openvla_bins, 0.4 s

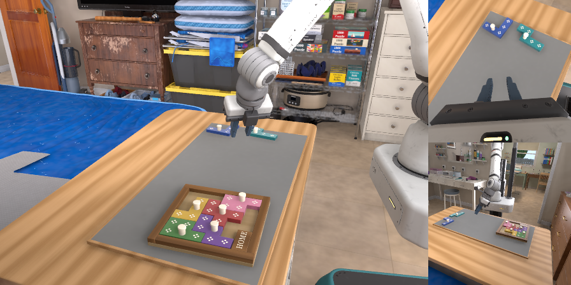R 71 -30 937, -11 59 80, 98 -9 20, 30. Camera 462, 0 -91 -42

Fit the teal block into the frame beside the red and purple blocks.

151 105 187 131 180 155 70
